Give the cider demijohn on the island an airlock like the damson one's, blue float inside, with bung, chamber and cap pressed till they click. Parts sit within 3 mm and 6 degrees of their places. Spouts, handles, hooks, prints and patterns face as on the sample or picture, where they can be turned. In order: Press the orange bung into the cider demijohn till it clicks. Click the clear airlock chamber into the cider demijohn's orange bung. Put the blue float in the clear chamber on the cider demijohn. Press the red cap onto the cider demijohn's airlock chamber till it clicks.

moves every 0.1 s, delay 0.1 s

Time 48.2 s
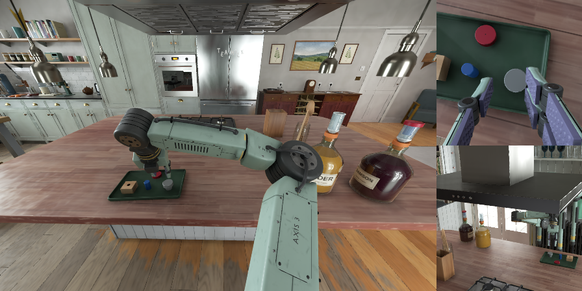C528 R444583356488587548597500523038e542550319 E521528

R461510508502494501500e470503512
R473506506501496501500e481502507
R483503504501497501500e487502504
R493501503
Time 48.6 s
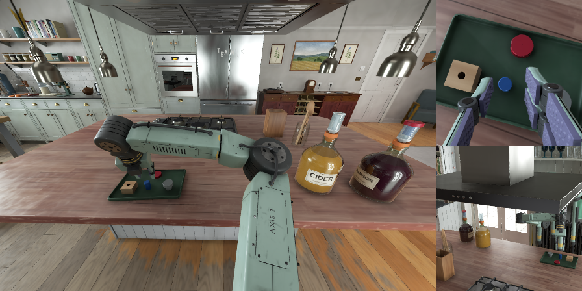C528 R430587359485586549595500530038e529550324 E521528

hold
R500500500500500500500
hold
R500501500
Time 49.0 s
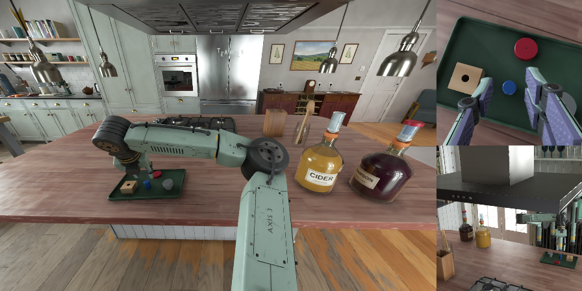C528 R428587359484586549595500531038e527550325 E521528

R500503502
R500506503
R499510503
R499515503
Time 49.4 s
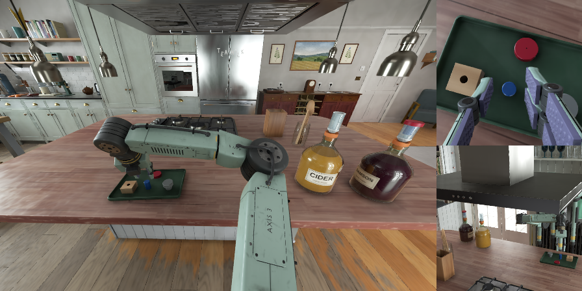C528 R428588360484586549595500531038e527551325 E521528

R500515502
R500513501
R500509500
R500506500500500500478
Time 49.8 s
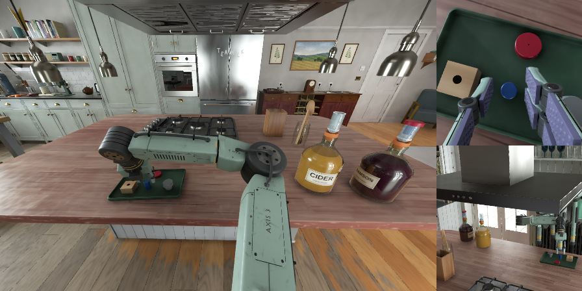C528 R428594361484586549595500531038e527554326 E521528

R500503500
R500502500
hold
hold
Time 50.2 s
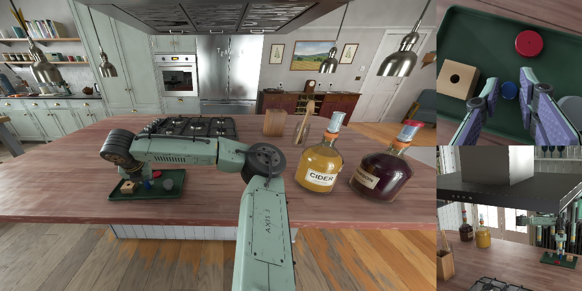C528 R428596361484586549595500531021e527555326 E521528

R500500500500500500493
hold
hold
R500499500
R500495500
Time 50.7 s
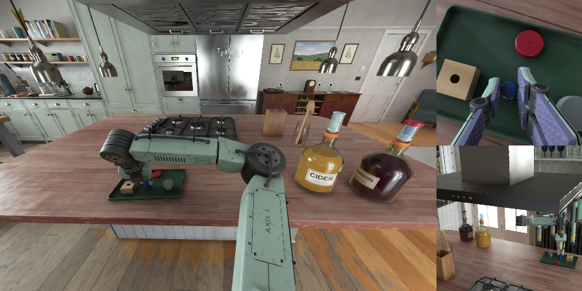C528 R428596361484586549595500531019e527555326 E521528

R500488500
R500480500e499490497
R500475500e498487496
R500478500e497493498
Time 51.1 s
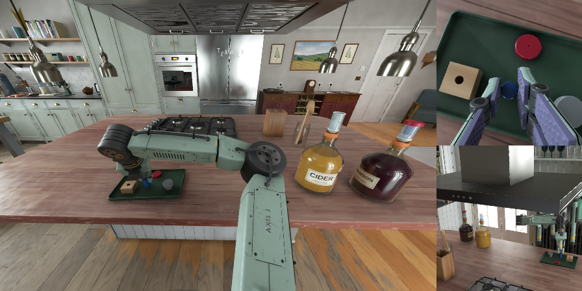C528 R428591361484586549595500531019e527553326 E521528

R500485500e497501501
R500494500
R500498500
hold
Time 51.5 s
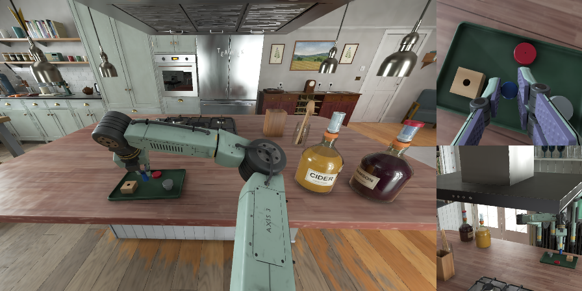C528 R428585361484586549595500531019e526552325 E521528

hold
R506498500500501500500
R515494500500502500500
R529488500500504500500
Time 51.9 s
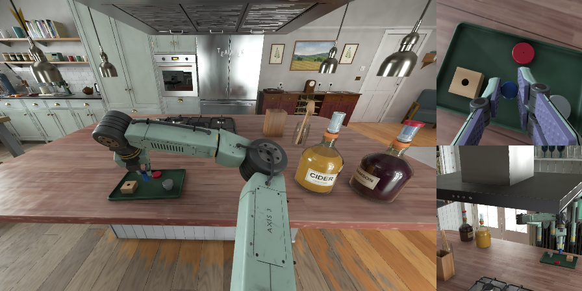C528 R430584361484586549595500531019e527552325 E521528

R540484501500506500500
R548481501500508500500e535493484
R551480501500509500500e536492481
R553478500500509500500
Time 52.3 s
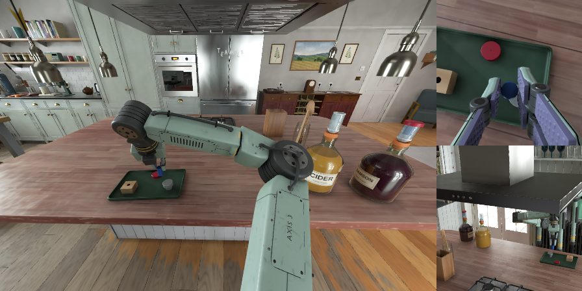C528 R447577361488585551598500522019e538550321 E521528

R553479501500508500500
R553479501500508499500
R553479501500509499500e530496477
R553479501500509499500e530496475
